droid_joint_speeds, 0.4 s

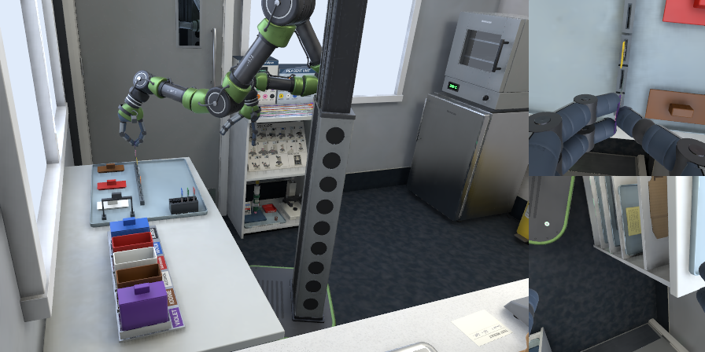R joints -12 -41 135 0 -112 -9, 225 -176 128, 35 18 -92, 87 30 39, 126, tips 0 -75 146, 12 74 147, -12 74 147. L joints -29 27 69 -28 -72 -128, 613 -27 133, -6 -2 -100, 94 34 -6, 0, tips 0 7 144, 12 -6 146, -12 -6 146. Torso joints 758. Base. Camera 136 1503 746, -2 -90 -43, -100 -1 7

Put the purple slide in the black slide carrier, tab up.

[-0.01, 0.00, 0.00, 0.00, 0.00, 0.01, 0.00, 0.000, 0.000, 0.000, 0.000, 0.000, 0.000, 0.000, 0.000, 0.000, 0.13, -0.41, 0.88, 0.01, -0.43, -0.38, 1.00, 0.000, 0.000, 0.000, 0.000, 0.000, 0.000, 0.000, 0.000, 0.000, 0.000, 0.000, 0.000, 0.000]
